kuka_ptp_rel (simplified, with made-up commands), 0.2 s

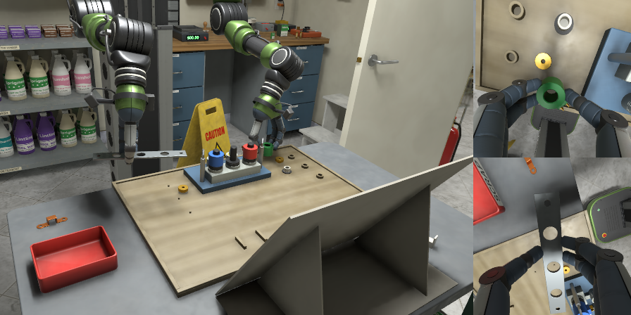R joints 1 15 84 -13 -64 -165, 613 -265 139, -7 -6 -100, -96 27 6, 22, tips 0 -20 144, 12 19 146, -12 19 146. L joints -2 9 76 37 -76 92, 547 151 48, 8 5 -100, 15 -99 -4, 28, tips 0 23 145, 12 -22 146, -12 -22 146. Torso joints 842. Base. Camera 1354 -480 523, -74 49 -45, 52 85 7

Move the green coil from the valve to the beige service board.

R: GRIP(7.2)
L: PTP_REL {A1 -0.02, A2 0.50, A3 -2.17, A4 0.30, A5 1.01, A6 -1.38}
L: GRIP(13.0)
